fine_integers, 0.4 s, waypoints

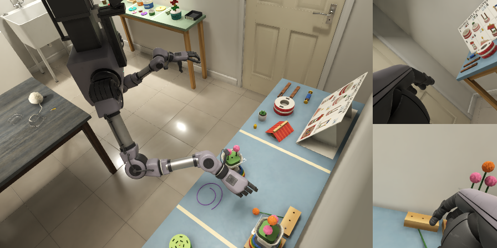R 554 -564 145, 49 -1 -87, 45 -85 26, 29, tips 15 16 124, 23 76 126, 5 43 74, -11 40 66, -27 38 59. L 450 307 220, 49 12 -87, -87 12 -47, 96, tips 15 22 118, 27 -115 120, 5 -117 119, -17 -116 115, -42 -112 96. Base. Camera 330 -1066 1151, 1 68 -73, 98 -15 -13
55406,-56425,14451,27948,7875,7341,2868,1496,1622,12396,2313,7639,12564,500,4341,7389,-1128,3978,6607,-2712,3796,5948,44996,30687,21970,-17938,19630,-3386,9600,1545,2205,11754,2691,-11468,12038,500,-11677,11923,-1717,-11644,11533,-4188,-11164,9600,0,0,0

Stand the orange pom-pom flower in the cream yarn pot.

54936,-60123,10286,28846,1463,10400,2911,1489,1597,12394,2326,7560,12562,500,4314,7381,-1130,3978,6617,-2717,3795,5957,45000,30681,21972,-17933,19627,-3385,9534,1519,2333,11768,2705,-11818,11743,500,-11627,11982,-1720,-11569,11599,-4217,-11150,9646,13,5,0
